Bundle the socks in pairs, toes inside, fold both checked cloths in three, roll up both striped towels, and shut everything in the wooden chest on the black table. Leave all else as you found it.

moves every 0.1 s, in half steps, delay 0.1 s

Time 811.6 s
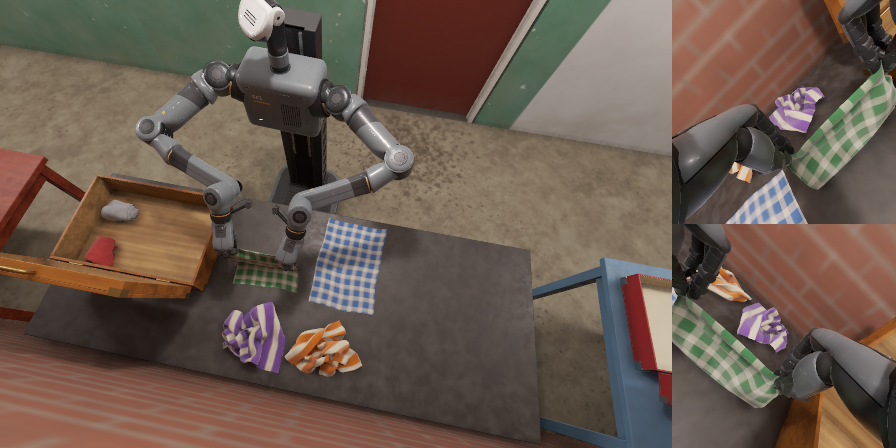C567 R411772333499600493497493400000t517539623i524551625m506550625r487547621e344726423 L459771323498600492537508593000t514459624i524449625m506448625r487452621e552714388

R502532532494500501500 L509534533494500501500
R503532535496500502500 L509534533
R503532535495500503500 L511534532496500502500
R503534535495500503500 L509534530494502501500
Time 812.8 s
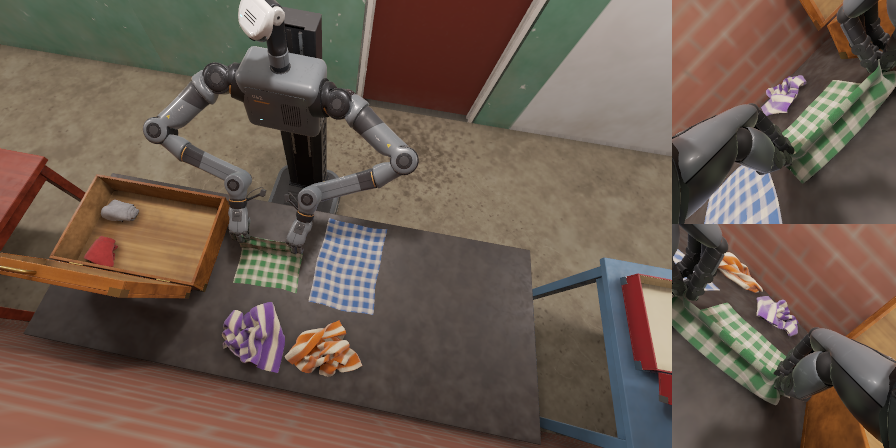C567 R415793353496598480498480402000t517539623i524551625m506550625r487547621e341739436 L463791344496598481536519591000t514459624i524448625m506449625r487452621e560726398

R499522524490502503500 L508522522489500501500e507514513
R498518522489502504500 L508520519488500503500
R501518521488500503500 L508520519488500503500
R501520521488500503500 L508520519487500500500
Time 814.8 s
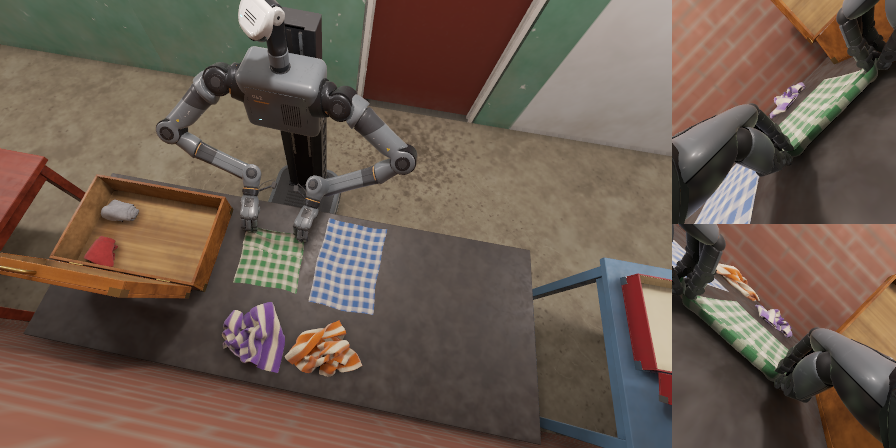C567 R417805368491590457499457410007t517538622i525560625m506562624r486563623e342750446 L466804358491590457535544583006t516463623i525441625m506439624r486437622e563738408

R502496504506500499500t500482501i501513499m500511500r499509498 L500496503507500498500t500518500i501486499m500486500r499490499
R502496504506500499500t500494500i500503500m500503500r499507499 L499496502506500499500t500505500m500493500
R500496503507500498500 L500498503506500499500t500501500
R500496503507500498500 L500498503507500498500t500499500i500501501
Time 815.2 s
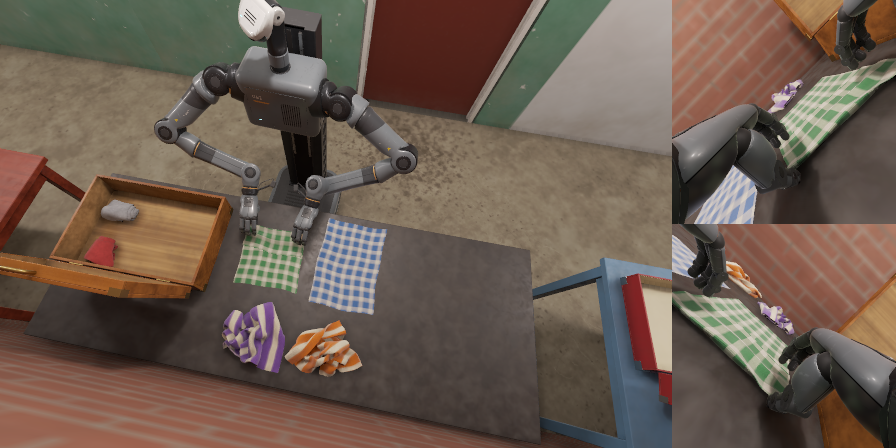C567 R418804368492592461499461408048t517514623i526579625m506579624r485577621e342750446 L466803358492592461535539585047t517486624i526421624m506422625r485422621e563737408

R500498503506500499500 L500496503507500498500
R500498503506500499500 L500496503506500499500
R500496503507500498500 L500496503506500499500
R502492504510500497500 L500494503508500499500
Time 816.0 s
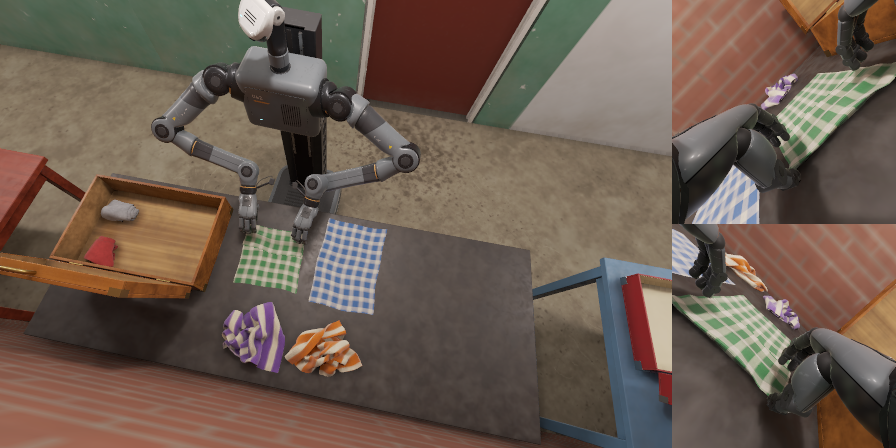C567 R418802370494596473498473404047t517515623i526578625m506578624r485578621e341747445 L467800360494596473536527589046t517485624i526422625m506422625r485422621e564731406

R502486507512500497500 L499486504512500497500
R501478496512500497500 L499480494512500497500
R495474483515500497500e495472478 L498472483514500496500
R495472478515500497500 L496470476515500497500
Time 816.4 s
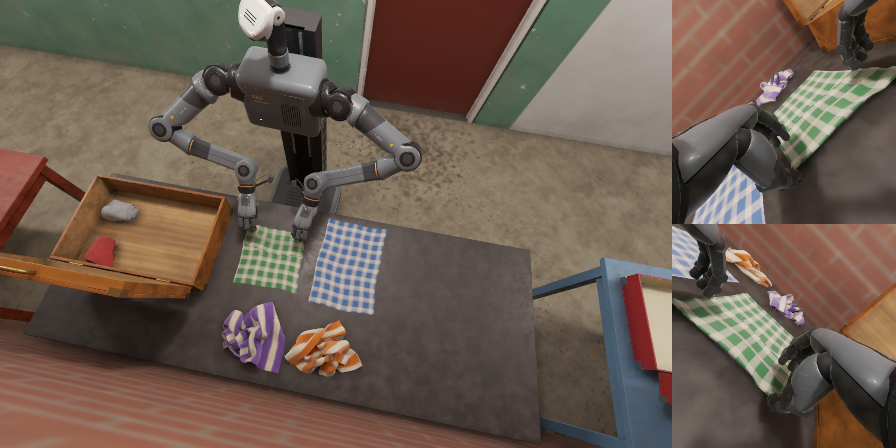C567 R418798371496598483497483402047t517515623i526578625m506578624r485578621e340743442 L467797361496598483537517591046t517485624i526422625m506422625r485422621e564727403

R494472475515500497500 L493472474515500497500
R493482467512500497500 L492484465512500497500
R490494454508500499500 L490494454508500499500
R490502448506500499500 L489502450506500499500
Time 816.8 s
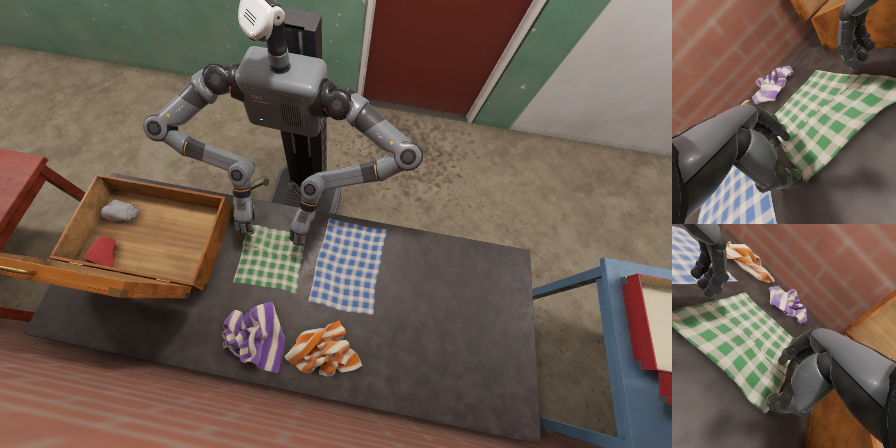C567 R417794364498600493496493400047t517515623i526578625m506578624r485578621e340739437 L466792354498600493537507593046t517485624i526422625m506422625r485422621e561723399

R488502447504500498500 L488502447504500498500
R489502450504498498500e508488473 L490502448504500498500e476494476
R489502450506498499500 L490502448506500499500
R490500448506500499500 L490502448506500499500
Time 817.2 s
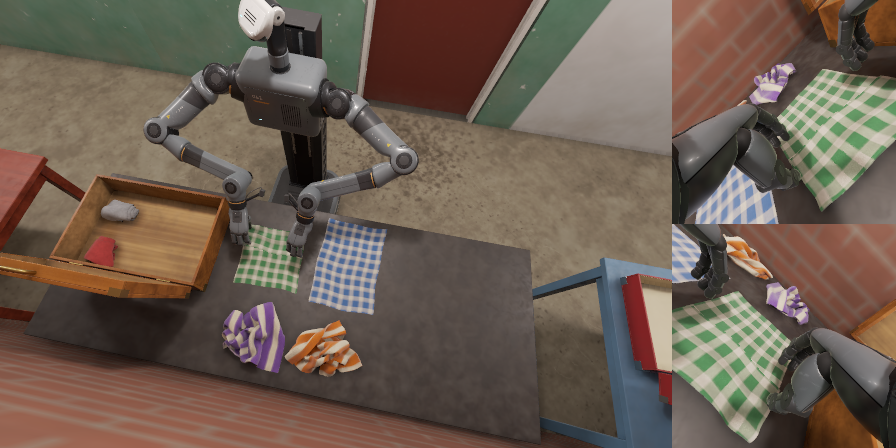C567 R414794353499600497497497400047t517515623i526578625m506578624r485578621e342737432 L463793343500600497537503593046t517485624i526422625m506422625r485422621e557723393

R490500451504500498500 L487500452506500499500
R494500469 L494500469
R497500490
R499500502500500500500
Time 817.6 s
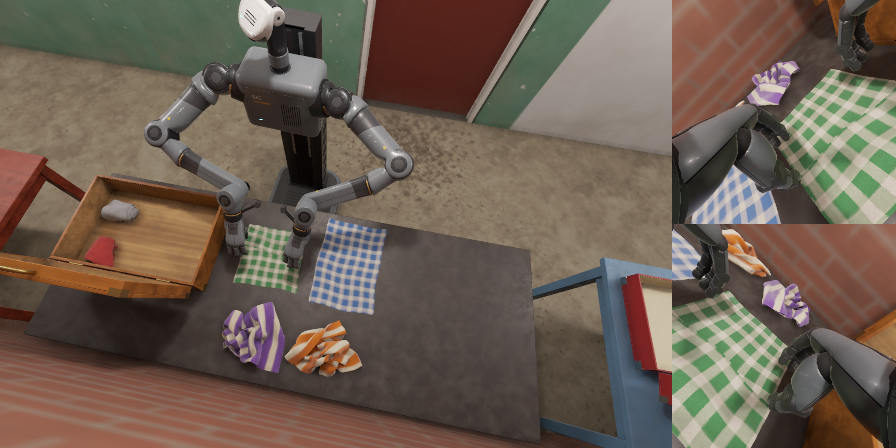C567 R413795345500600500497500400047t517515623i526578625m506578624r485578621e344736429 L461793335500600501537499593046t517485624i526422625m506422625r485422621e553723390

R500500503
hold
hold
hold
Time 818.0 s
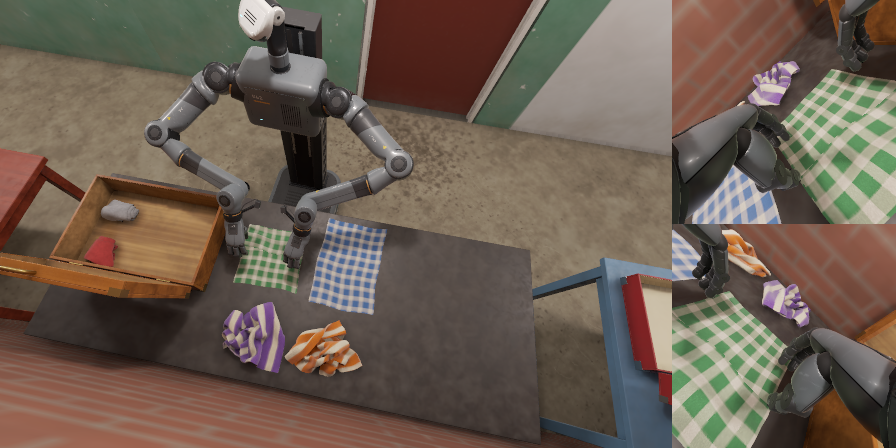C567 R413795345500600500497500400047t517515623i526578625m506578624r485578621e344736429 L462793335500600500537500593046t517485624i526422625m506422625r485422621e554723390

R501512496t500502500i500499500r500498500 L500512497500498500500t500498500i500502500m500501500r500502500
R502526491500498500500t500509500i500495500m500498500 L499526494t500493499i500505499m500502499
R503534487t500502500i500499500m500499500 L498532493501496498500t500497500i500502500m500501500
R502532484500498500500t500509499i500495499m500497500 L498530493501496498500t500499500m500501500
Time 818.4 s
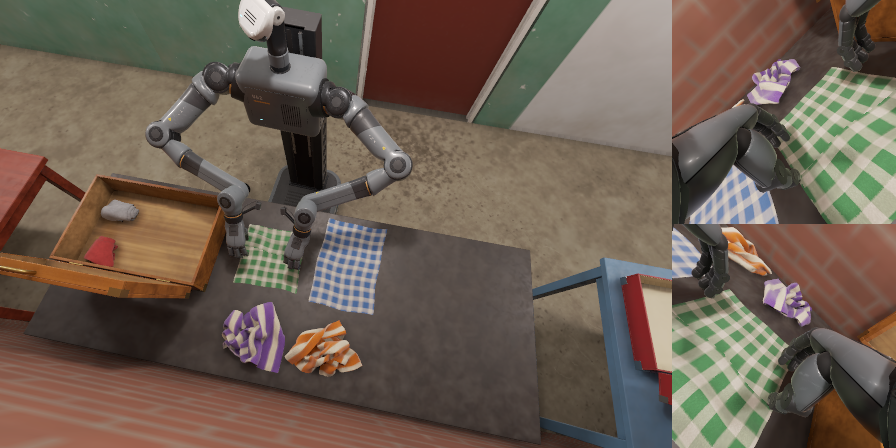C567 R413798344500600500498500400041t517519623i526575625m506577624r485577621e346738428 L461797334500600500536500593041t517481623i526425625m506423624r485423621e552726390

R503530487500496500500t500497500i500501500m500499500 L498528493503496500500i500498500
R502528488 L499528494m500501500
R502518494500498500500 L500516497t500501500
L500506500
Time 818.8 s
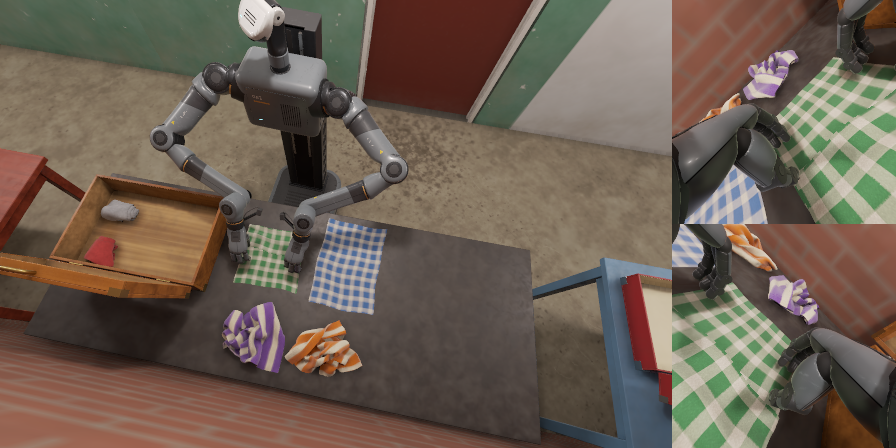C567 R413805341500600500500500400041t517519623i526575625m506576624r485577621e348741427 L461803333501600502534498594041t517482623i526424625m506424625r485423621e550729389

hold
hold
R500508500e500496497 L500506500
R500516500 L500514500
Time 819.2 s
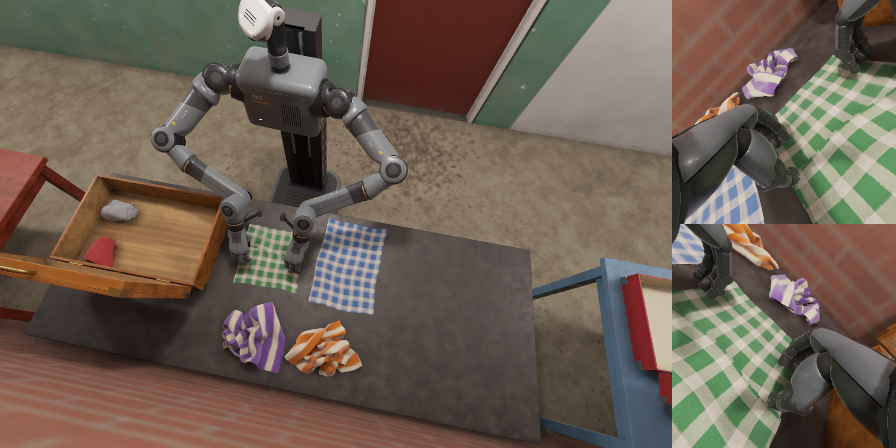C567 R414805341500600500500500400042t517517623i526576625m506576624r485577621e348741427 L461803333500600502534498594042t517482623i526424625m506424624r485424621e550729389

R498518499 L500520500
R500516500 L500518500
R502510501 L499510502
hold
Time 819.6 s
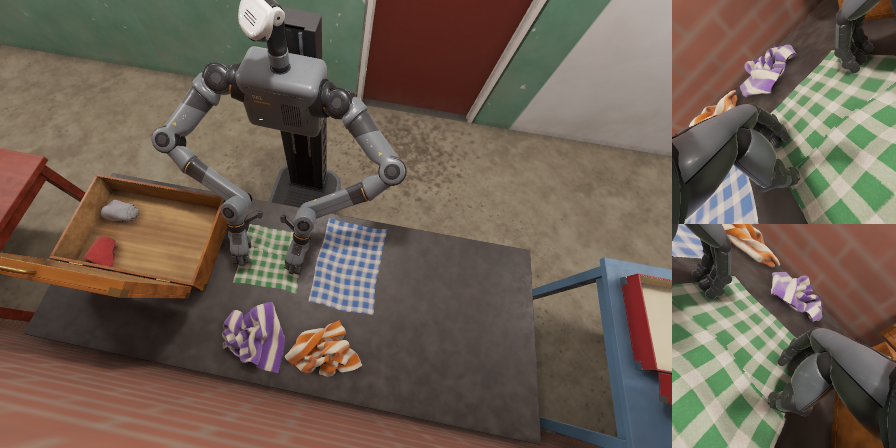C567 R413808341500600500500500400042t517517623i526576625m506576624r485577621e349742427 L461806333500600502534498594042t517482623i526424625m506424624r485424621e550731390

hold
hold
R499506502t500505500i500495500m500495500r500495500 L502504504t500495500i500504500m500504500r500505500
R499506504 L503504505
R499504507i499495500 L503504505i500505500m500505500r500506500
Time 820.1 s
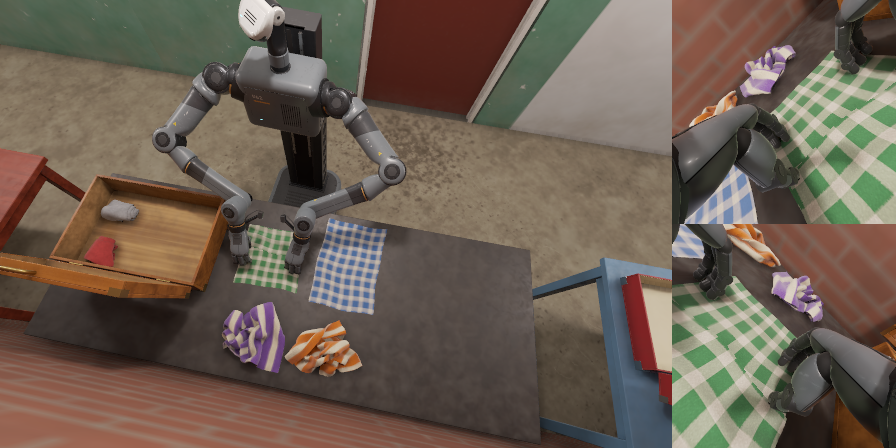C567 R414808341500600500501500400039t516518623i526573625m506574624r485574621e349742427 L461806333500600501534498594038t516481623i526426625m506426624r485426621e550731390

R499506507t500504500i499495500m500495500r500495500 L502504507t500496500i500505500m500504500r500506500
R498506506t500504500i499495500 L502504507t500496500m500504500r500506500
R498504506i499494500m500495500r500495500 L502504507i500505500m500504500r501506500
R499504507t500503500i499494500m500495500r500495500 L503504505t500497500i500505500m500504500r501506500
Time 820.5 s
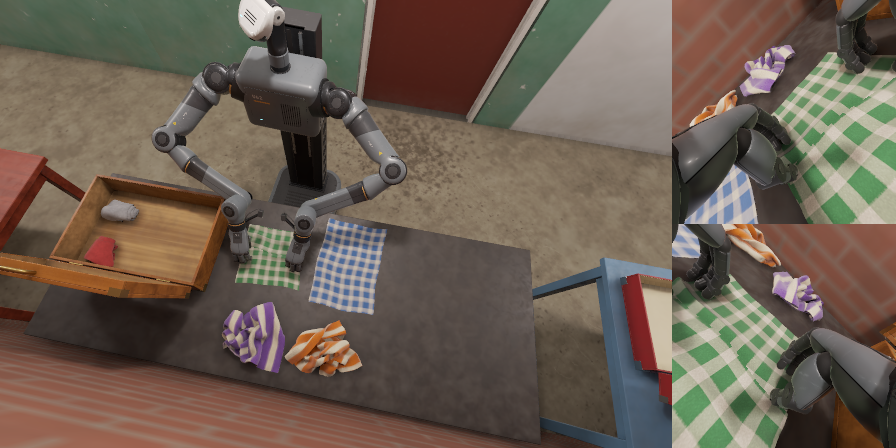C567 R414808343500600500501500400028t516524623i525567625m506568624r485569621e348742428 L462806335500600502534498594028t516476623i526431625m506431624r486433621e551731390

R499506507t500503500i499494499m500495500 L503504505t500497500i500505500m500504500r501506500
R498504506t500503500i499494499m500495500r500495500 L502504507t500497500i500505500m500504500r501506500
R498504506t501503501i499495500m500495500r500495500 L502504507t500497500i500505500m500504500r501506500
R498504506m500495500 L503506505t501497500i500505500m500504500r501506500e501492498
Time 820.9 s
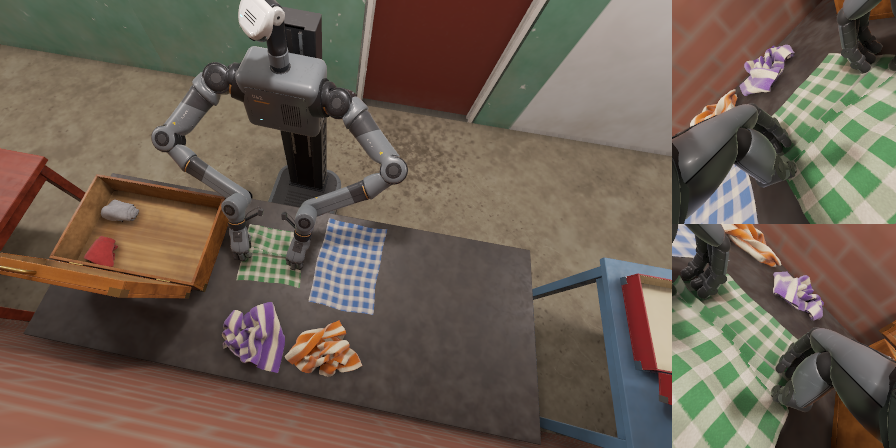C567 R414808344500600500500500400017t516528623i525560624m506562624r486563621e348742428 L462806336500600502534498594019t516471623i525436625m506436624r486440621e551731391

R499504507t500503500i500496500m500495500r500495500 L505506507t501497500i499505500m500504500r501506500e503492500
R499506507t500504500i499494500m500495500r500495500 L504506508t501497501i499506500m500504501r501506499e503500502
R498506509t500504500m500495500r500495500 L504506508t500497501i499506500m500504501r501506499
R498506509i499494500m500495500r500495500 L505506507t500497501i499506500m500505500r501506500
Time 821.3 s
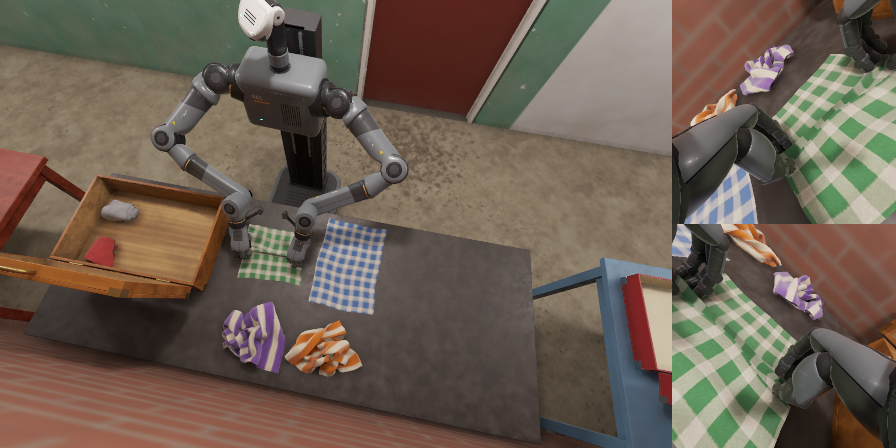C567 R414808345500600500501500400007t516533623i524556625m506556625r487557621e347742429 L462806337500600501534499594010t517467623i525442625m506441625r487448621e552730391

R498506506t500503500i499493499m500495500r500495500 L505506507t500496500i499507499m500506499
Rt500503501m500495500r500495500 Lt500495500i499507499m500506499
Rt500503501m500495500r500495500 Lt500495500i499507499m500506500
Rt500505500m500496500r500495500 L502506501t500494500m500505500
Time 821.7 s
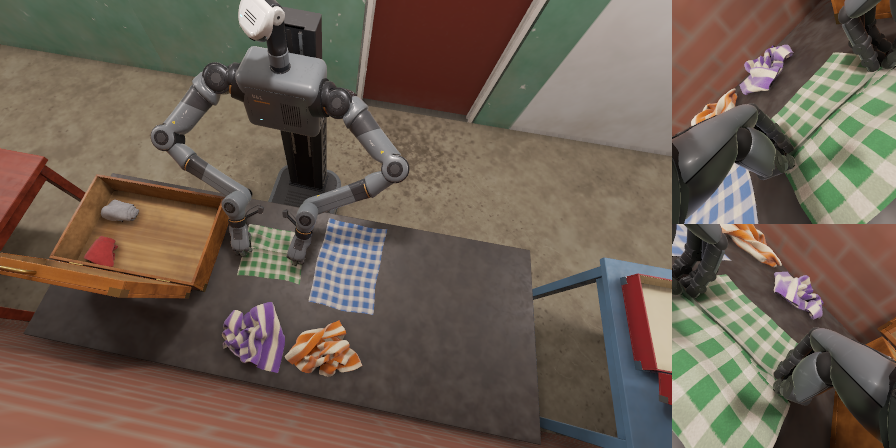C567 R414808346500600500500500400000t517536624i524551625m506551625r487552621e347742430 L463806338500600502534499594001t517464624i524447626m506446625r487453621e552730391

R499506502t500506500 Lt500498499i500502499m500506499
Rt500507499 Lt501488496i499508497m500504497
Rt500508499 Lt503471488i499517493m500509495
Rt501512496i500494498m500496498 Lt506457479i498524488m500513493
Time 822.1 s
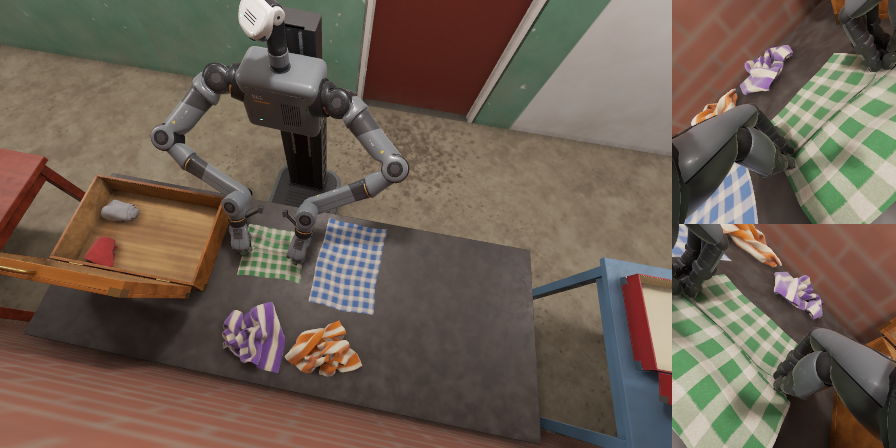C567 R414808346500600500500500400000t517539625i524549625m506549626r487547621e347742430 L463806338500600502534498594000t517465625i524450625m506448625r487453621e552730391

Rt503527488i499485493m500491495 Lt507454475i498526486m500514493
Rt506539478i498477488m500487492
Rt507541475i498474486m500487492
Rt508538477
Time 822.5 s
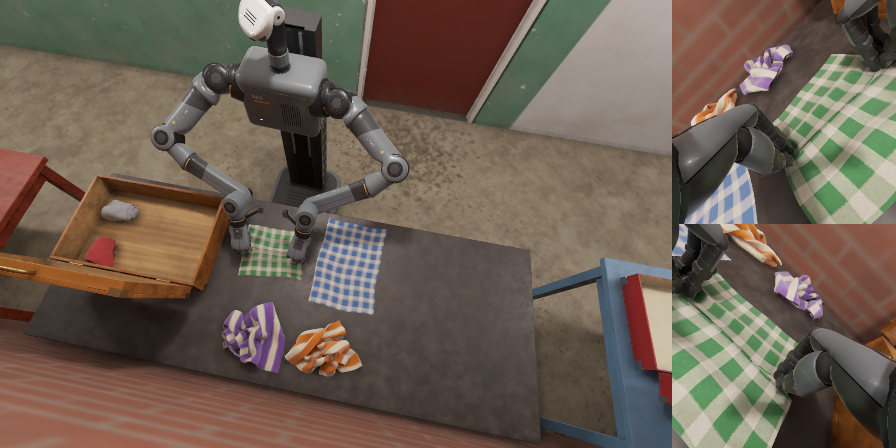C567 R414808346500600500500500400000t515544623i524550625m506547624r487547621e347742430 L463806338500600502534498594000t514460624i524450625m506449625r487453621e552730391

hold
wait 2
R498496499i498475486m500489493r500501500
R498488499t505523487i499489495m500499497r499508501
R498482499t502494499i501508500m500513500r498517501
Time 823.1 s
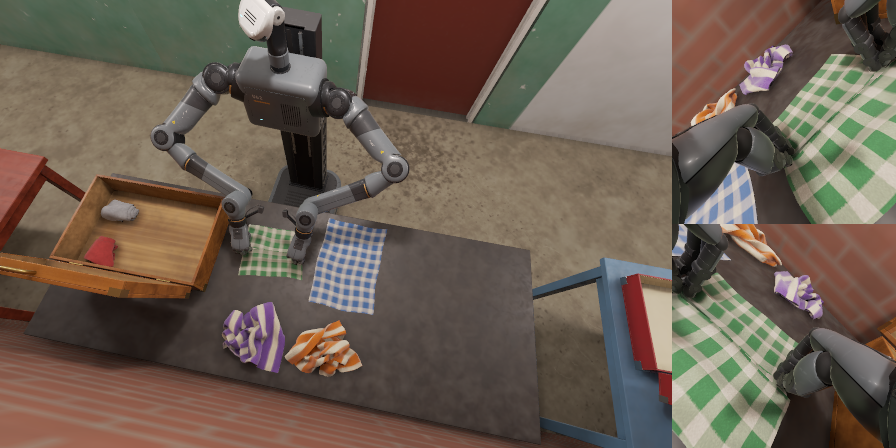C567 R413807346500600500500500400000t515545622i524550625m506548624r487549621e347742430 L463806338500600502534498594000t514460624i524450625m506449625r487453621e552730391

R500484497t501475501i502524500m500525500r497528501
R499490494t501471502i502524499m500525501r498519500
R501496493i502520500r499510499
R501500493m500509500r499505499
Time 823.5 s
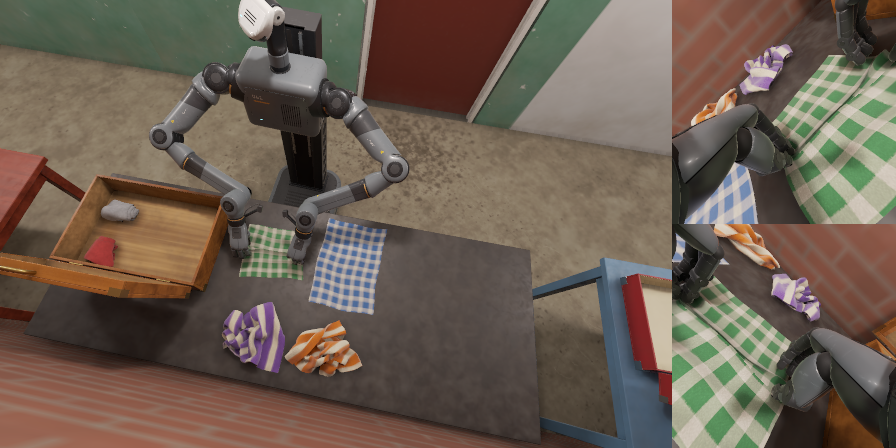C567 R413805345500600500500500400037t517520624i526574625m506574625r485573622e346741429 L463806338500600502534498594000t514460624i524451625m506449625r487453621e552730391

R501502493
R501502493
R502502494
R502502494
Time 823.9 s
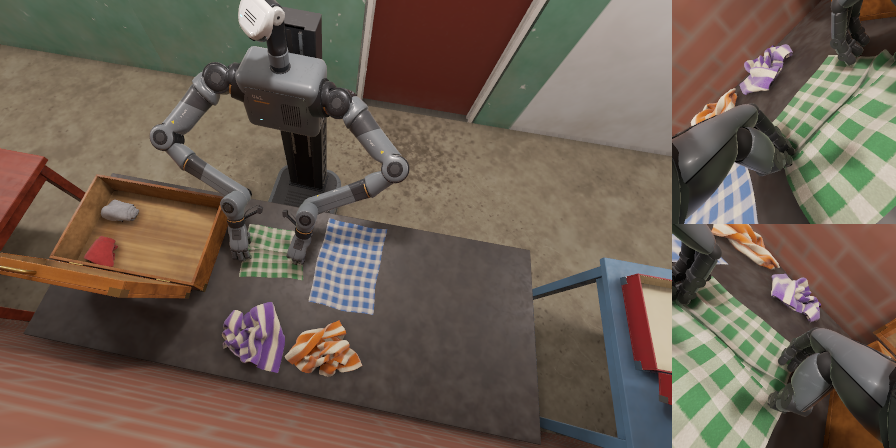C567 R413805344500600500500500400045t517516624i526577625m506577625r485577621e347741428 L463806338500600502534498594000t514460624i524451625m506449625r487453621e552730391

R502502494
R502502494
R501502493
hold
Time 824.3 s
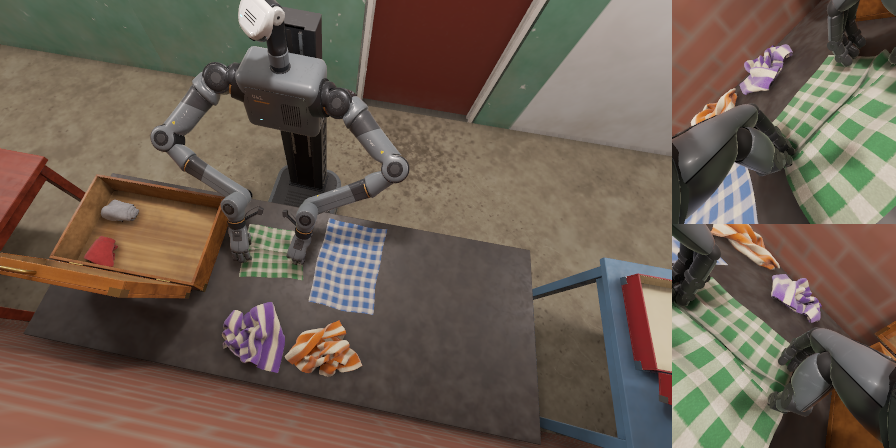C567 R414806343500600500500500400045t517516624i526577625m506577625r485577621e348741428 L463806338500600502534498594000t514460624i524451625m506449625r487453621e552730391

hold
hold
R501508498
R501514498
R500518500
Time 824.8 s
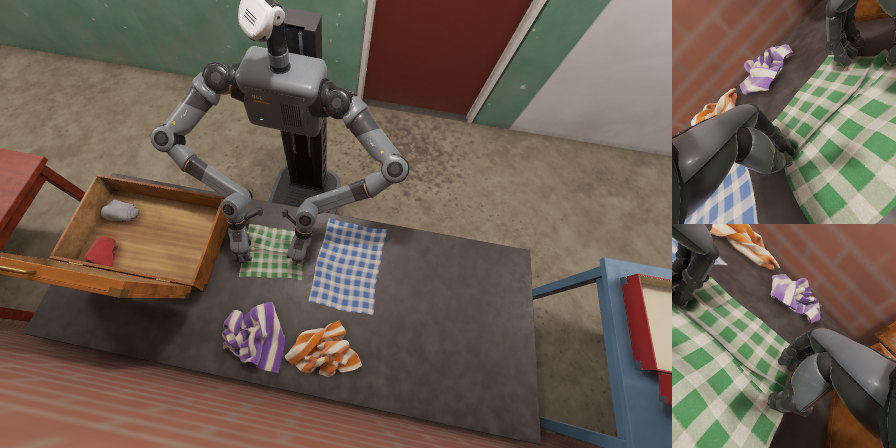C567 R414807343500600500500500400045t517516624i526577625m506577625r485577621e348742427 L463806338500600502534498594000t514460624i524451625m506449625r487453621e552730391

R500516500
hold
R500508500
hold
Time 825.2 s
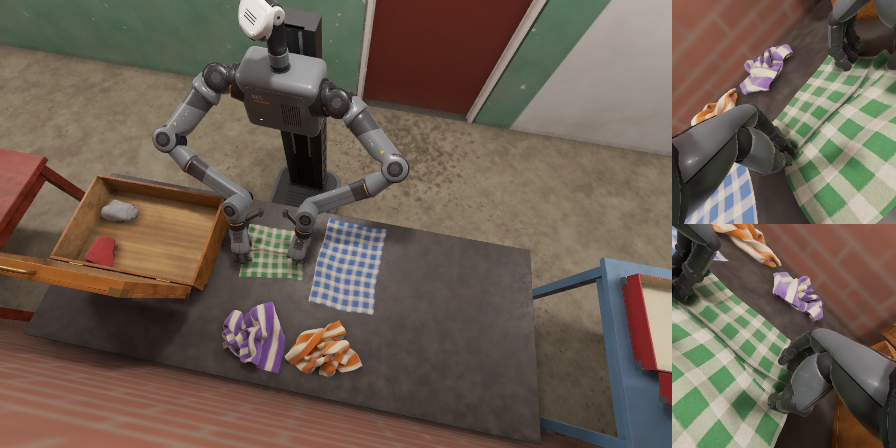C567 R414808343500600501500501400045t516516623i526577625m506577624r485577621e349742428 L463806338500600502534498594000t514460624i524451625m506449625r487453621e552730391

hold
R500508503t500506500i500495500m500495500r500495500
R499508504
R498508506i499495500m500495500r500495500
R498508506t501505500i499494500m500495500r500495500
R498508506t501505500m500495500r500495500
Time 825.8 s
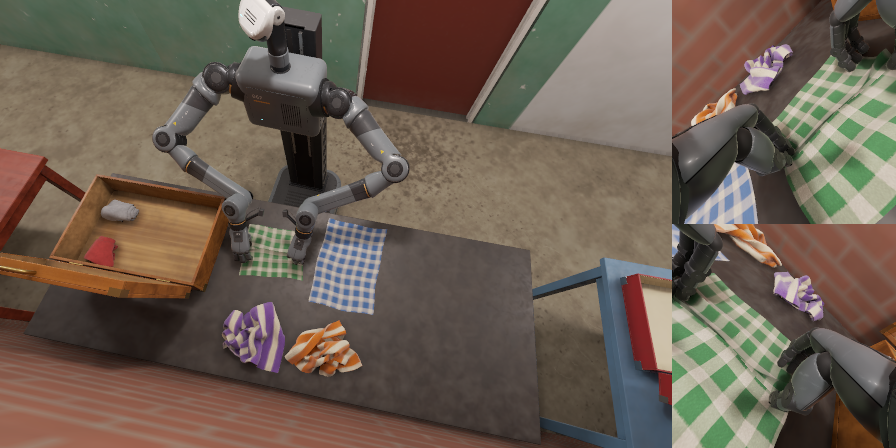C567 R414808344500600501501501400036t516520624i526572625m506572624r485572621e348743428 L463806338500600501534498594000t514460624i524451625m506449625r487453621e552730391

R499508507i499494500m500495500r500495500
R499508507t500504500i499494500m500495500r500495500
R499508507t500504500i499494500m500495500r500495500
R498508506t501504500i499494500m500495500r500495500
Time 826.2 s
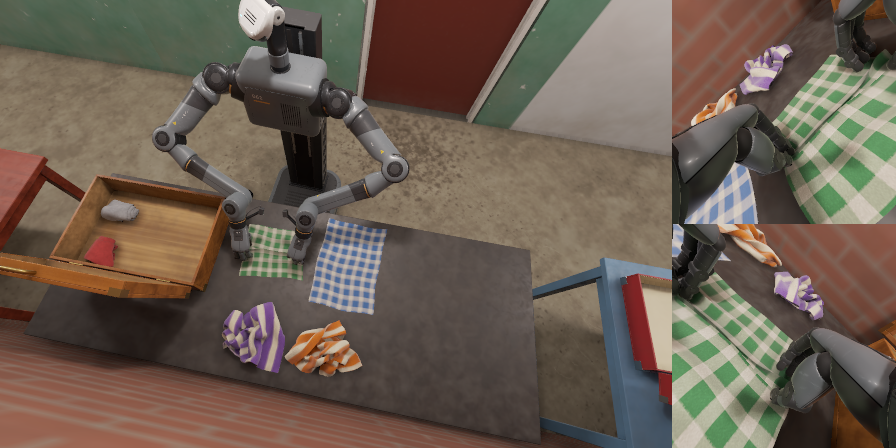C567 R414808345500600500501500400024t516525623i525564625m506566625r486566621e348743429 L463806338500600502534498594000t514460624i524451625m506449625r487453621e552730391

R498508506t501504500i499494500m500495500r500494500e496496502
R498508506t501504500i499494500m500495500r500494500
R499508507i499494499m500495500r501494500
R499508507t500504500i499493499m500495500r501494500
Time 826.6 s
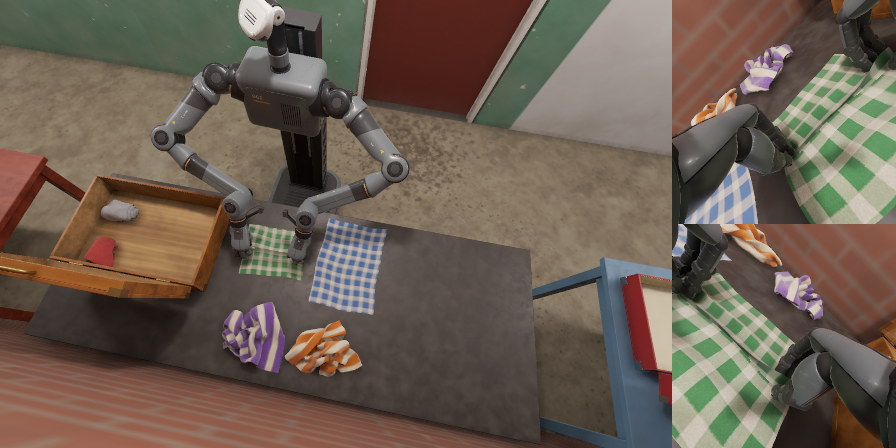C567 R414808346500600500500500400013t517529623i524558625m506560625r486559621e347742429 L463806338500600502534498594000t514460624i524451625m506449625r487453621e552730391

R499508507t500503501i499494500m500495500r501494500
R499506507t500503501m500495500r501494500
R499508507t500504501i499494499m500495500r501494500
R499508504t500505500m500494500
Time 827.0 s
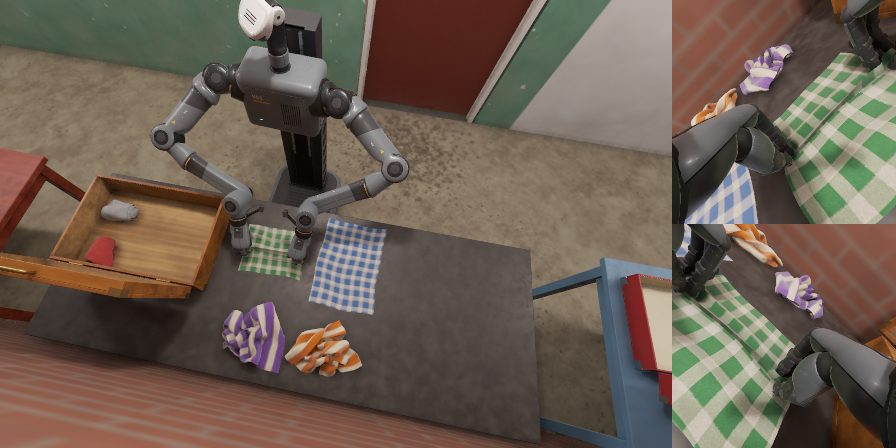C567 R414808348500600500501500400003t517534624i524552625m506555625r487551621e346742430 L463806338500600502534498594000t514460624i524451625m506449625r487453621e552730391

Rt500506500m500494500r500497499
Rt500503499i500497499m500497499
Rt502519493i499488495m500493496
Rt505534484i498479490m500488493
Rt507544476i498473486m500485492
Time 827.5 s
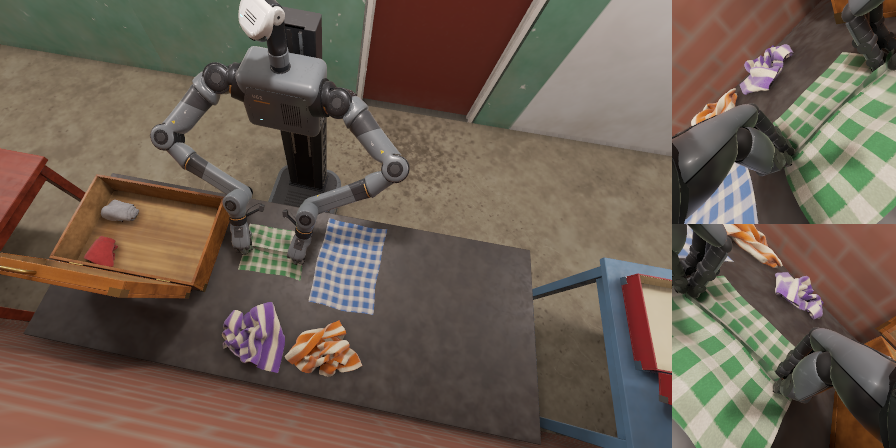C567 R414808348500600500501500400000t517536624i524550625m506553626r487548621e346742430 L463806338500600502534498594000t514460624i524451625m506449625r487453621e552730391

Rm500485492
hold
hold
R499502502503502500500 L501500498
R499494502 L501494498500502500500
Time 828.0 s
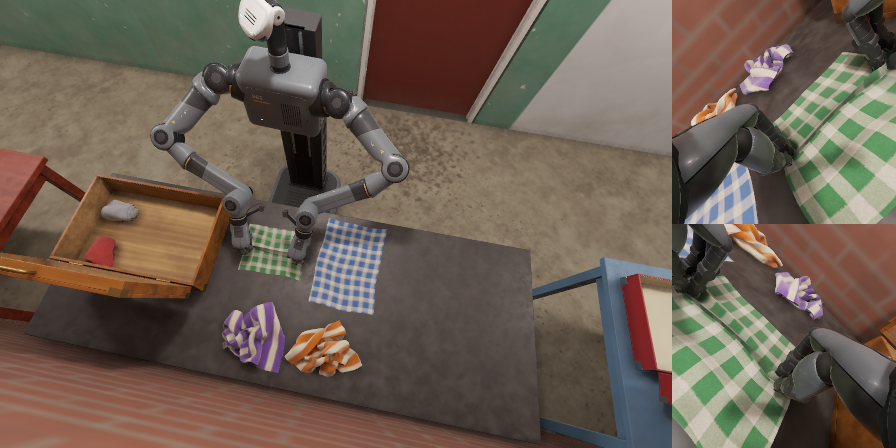C567 R414808348500600500500500400000t516537624i524550625m506553626r487548621e346742430 L463806338500600502534498594000t514460624i524451625m506449625r487453621e552730391

R498488499500502500500 L500488500
R501482498 L499484502497502500500
R501480498500504500500 L500482500497502500500
R500480500500504500500 L500482500497502500500
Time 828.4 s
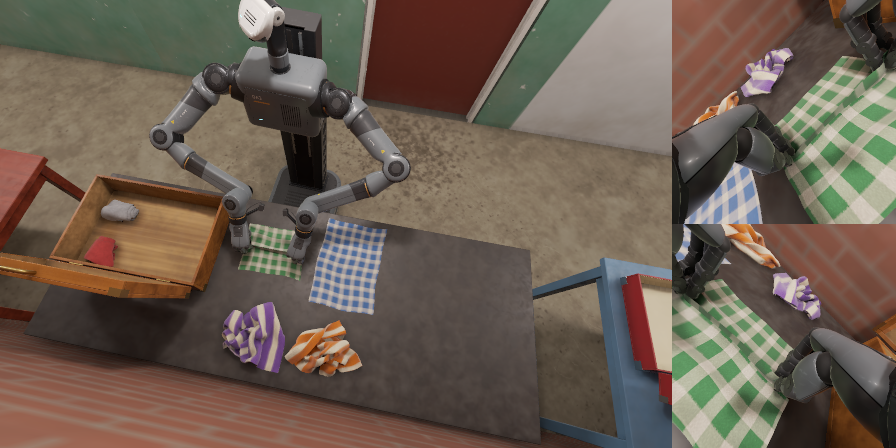C567 R414805348500600500498500400000t516537624i524550625m506552626r487548621e346741430 L463803338500600500536500593000t514460624i524451625m506449625r487453621e553728392

R501470498 L498470499
R500456497 L498458499
R498448499 L501450498m500514492
R500448500e491470493 L498448499
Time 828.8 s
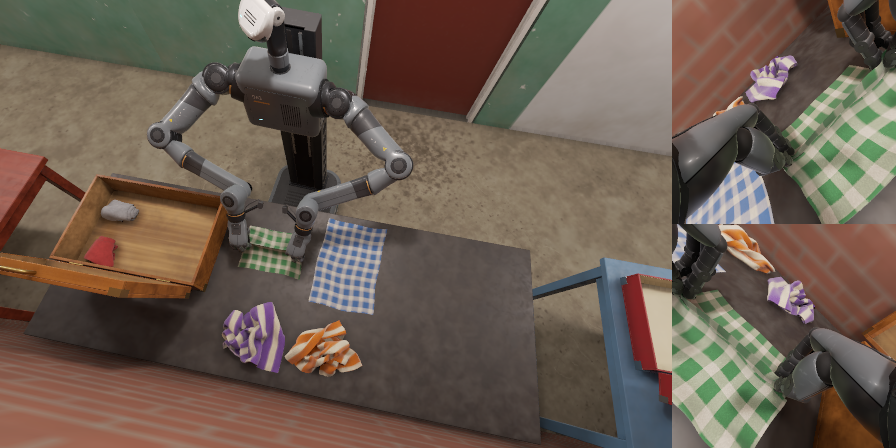C567 R414796347500600500497500400000t516537624i524550625m506552626r487548621e345738429 L463795338500600499536501593000t514460624i524451625m506449625r487453621e555724392

R500450500 L500448497
R500450497 L500448497
R500448497 L500448497e502468497
R500448497 L500450497e502466497
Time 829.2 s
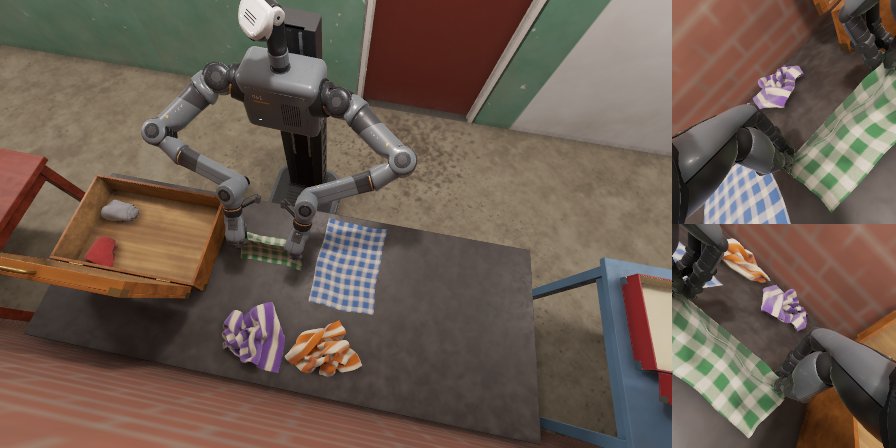C567 R414785347500600500497500400000t516537624i524550625m506552626r487548621e343732428 L463784337500600499536500593000t514460624i524451625m506449625r487453621e556718392

R500450500 L500450497
R500452500 L498452499
R500470500 L498468499
hold
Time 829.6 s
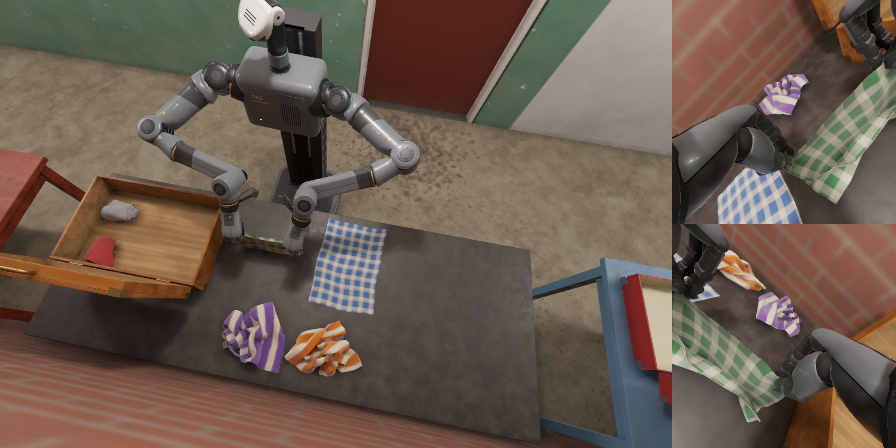C567 R414776346500600500497500400000t516537624i524550625m506552626r487548621e342728427 L463775337500600500536500593000t514460624i524451625m506449625r487453621e557713392

L500500500
hold
R500500500
hold
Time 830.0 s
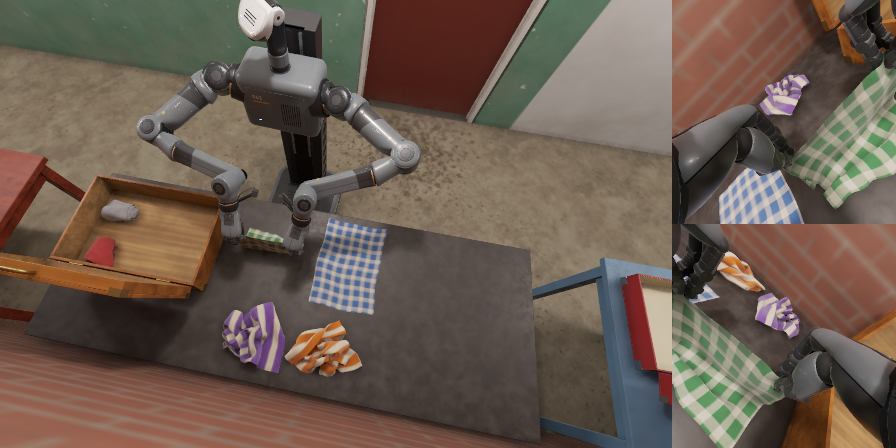C567 R414776346500600500497500400000t516537624i524550625m506552626r487548621e342728427 L463775337500600500536500593000t514460624i524451625m506449625r487453621e557713392

hold
hold
hold
hold
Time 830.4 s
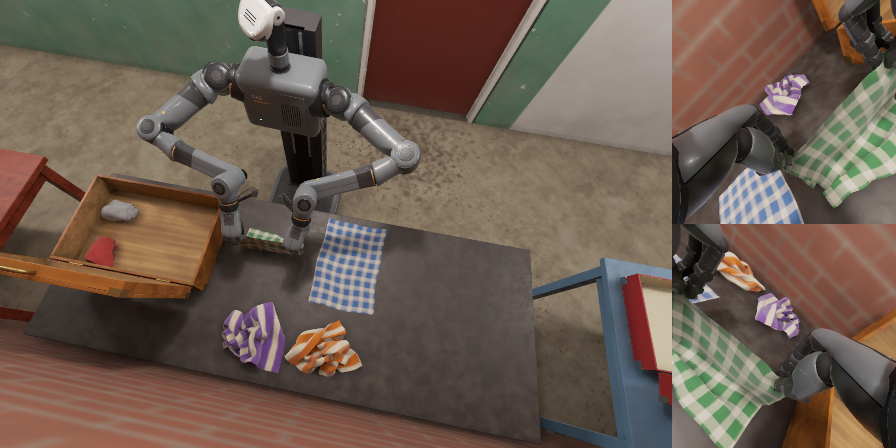C567 R414776346500600500497500400000t516537624i524550625m506552626r487548621e342728427 L463775337500600500536500593000t514460624i524451625m506449625r487453621e557713392

hold
hold
hold
hold
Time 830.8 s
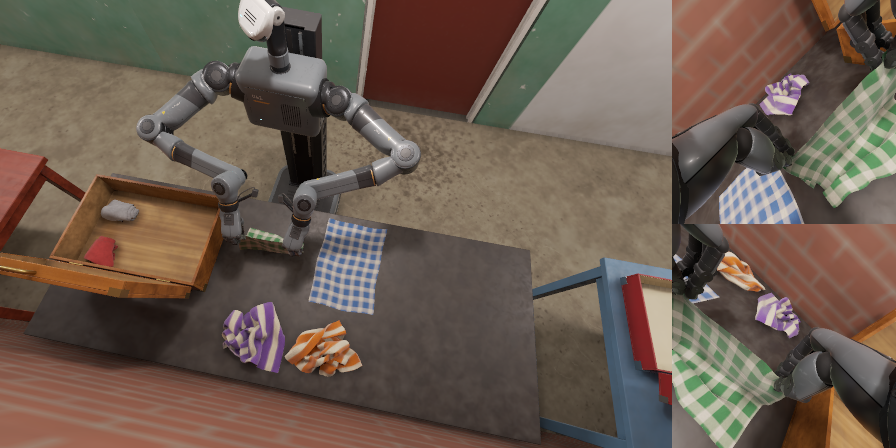C567 R414776346500600500497500400000t516537624i524550625m506552626r487548621e342728427 L463775337500600500536500593000t514460624i524451625m506449625r487453621e557713392

hold
R500474503 L500474503
R501450506 L501448506
R501436508 L502436507
R501438511e491466498 L502440507
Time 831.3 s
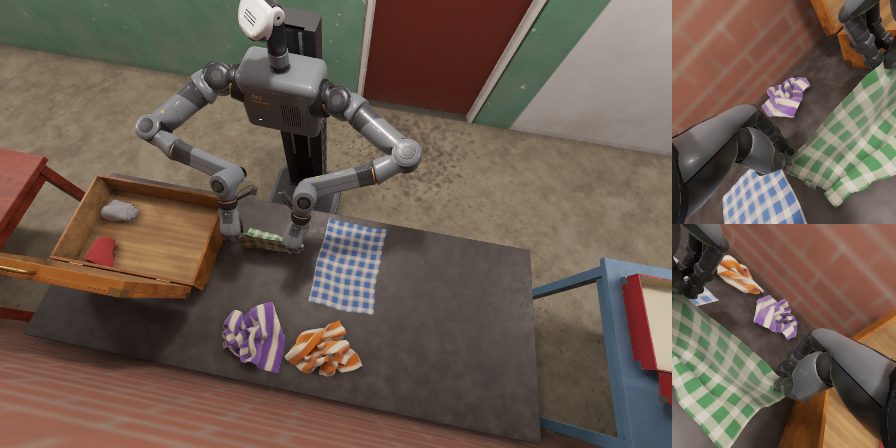C567 R414769347500600500497500400000t516537624i524550625m506552626r487548621e342725426 L463768337500600500536500593000t514460624i524451625m506449625r487453621e558709392

R501438508 L499440507
R501442506 L501440506
R502440507500498500500 L502438507502500501500
R501438508 L502438507
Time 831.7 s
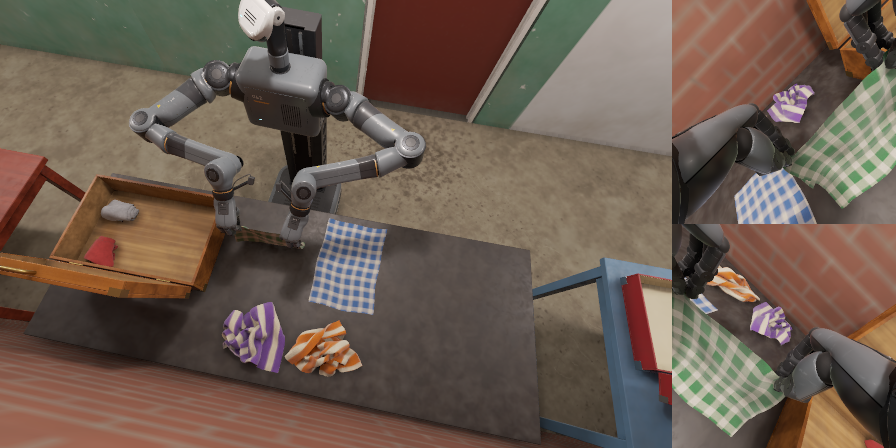C567 R415756348500600500497500400000t516537624i524550625m506552626r487548621e341719426 L463755339500600499536500593000t514460624i524451625m506449625r487453621e559703394

R501438508 L499438507e499468504
R499440504 L498438506
R491442495500496500500 L490442503500496500500
R480444487500494500500 L482444496500494500500
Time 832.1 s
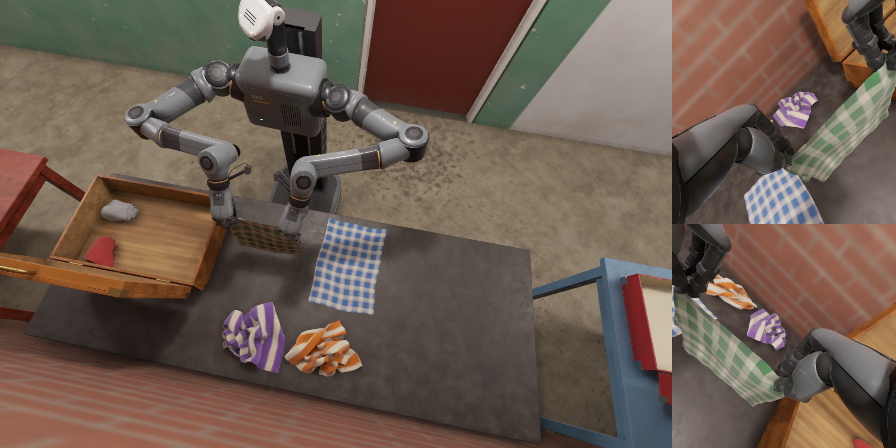C567 R414743350500600500498500400000t516537624i524550625m506553626r487548621e340713425 L463742340500600500536500593000t514460624i524451625m506449625r487453621e558697394

R475444480502492501500 L475444493500492500500
R472444478502492501500 L474444494501492498500
R475444480500492500500e495472503 L477446494501492498500
R475444480500490500500e496470505 L477444494500492500500
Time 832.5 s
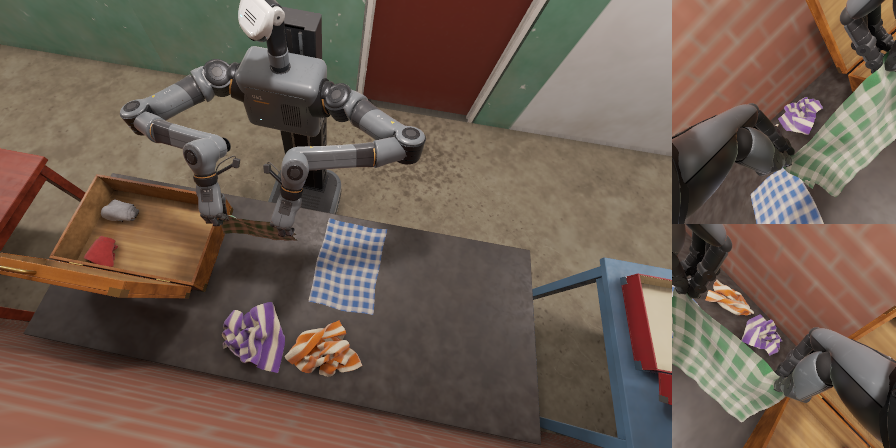C567 R409731345500600501504501400000t516537624i524550625m506553626r487548621e340707425 L458730339500600500531500595000t514460624i524451625m506449625r487453621e552695389

R475444480499490502500 L477442494500492500500
R474446482499492502500 L477444494500492500500
R475444480498492499500 L475444493500490500500e468474482
R473448479498492499500 L474448494498490499500
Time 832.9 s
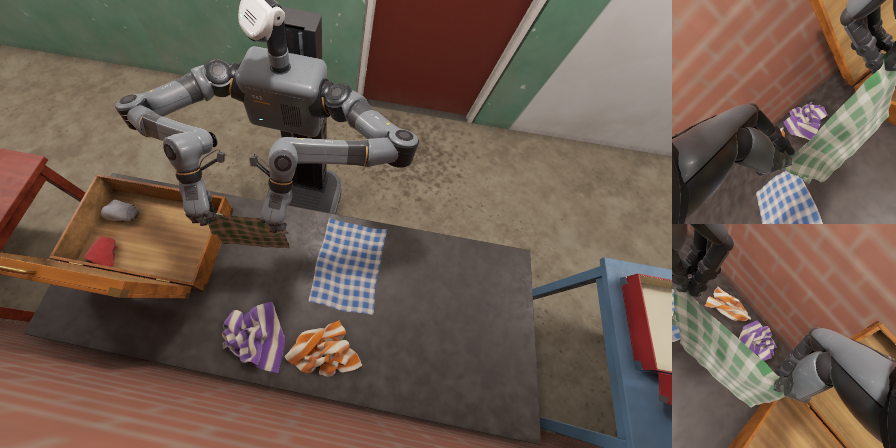C567 R404719341500600500510500401000t516537624i524550625m506553626r487548621e340702425 L453718338500600500524500597000t514460624i524451625m506449625r487453621e545691384

R467464477500490500500 L467464497498488499500
R460480473500486500500 L458480498500486500500
R457490471500484500500 L454490497500486500500
R455492470500484500500 L453492495500484500500
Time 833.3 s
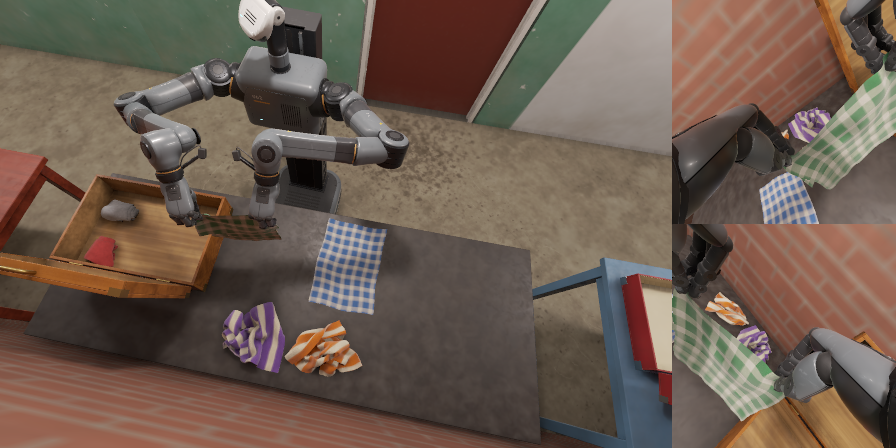C567 R396712336500600500519500402000t516537624i524550625m506553626r487548621e341701425 L445711337500600500515500599000t514459624i524451625m506449625r487453621e535688379

R458492472500484500500 L454492497500484500500
R458490472499484502500 L456490498499484502500
R458490472499484502500 L456490498499484502500
R458490472500486500500 L454490500500484500500
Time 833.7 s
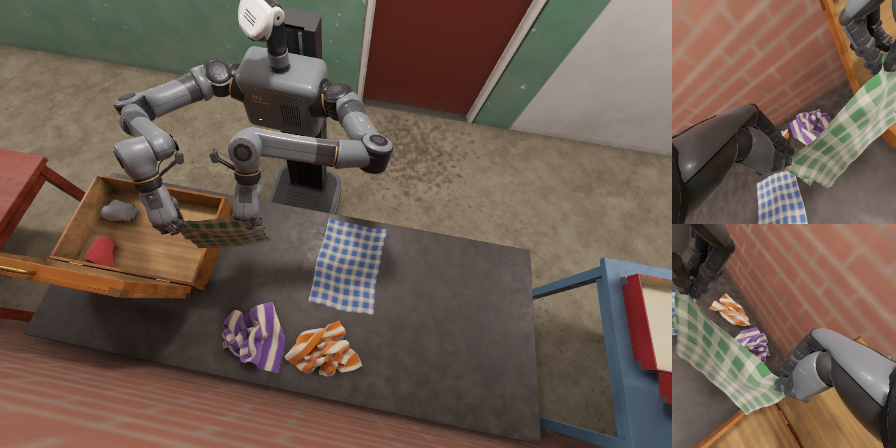C567 R387710329500600500531500405000t516538624i524550625m506552626r487548621e342701424 L435709336500600500503500600000t514459623i524451624m506449625r487453621e523686375

R458492469500486500500 L454492500498484499500
R461492472500486500500 L458492498498486499500
R475494483498490499500 L473494499500492500500
hold
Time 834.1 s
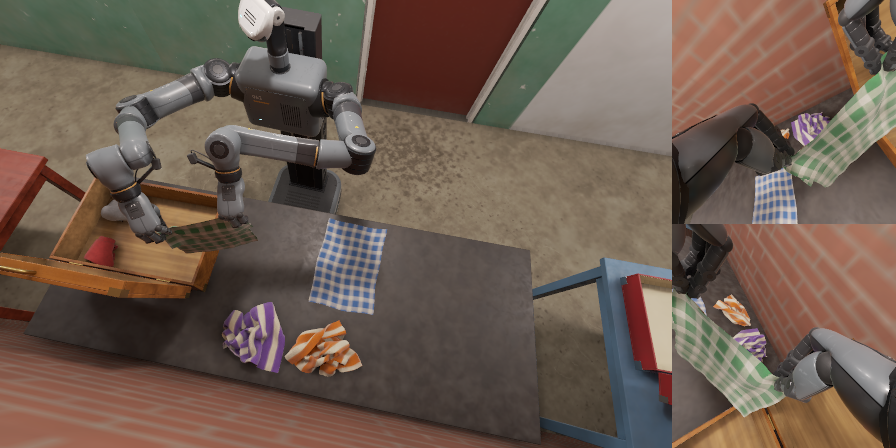C567 R378709323500600500541500409000t516538624i524550625m506552626r487548621e344700421 L426707335500600500493500600000t513459623i524451624m506449625r487453621e512684374

R502498501499500502500
R503498502
hold
hold
